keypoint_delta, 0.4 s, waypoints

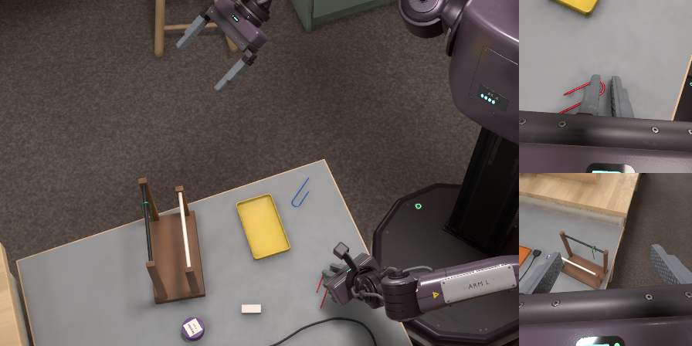R -158 1165 934, -71 50 -50, -62 -9 78, 110. L 87 1590 695, -41 76 51, 78 0 63, 13. Camera 1609, -4 86 51, 100 4 0

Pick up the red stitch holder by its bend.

R501500500499500499499499499 L499504502490500491510500507
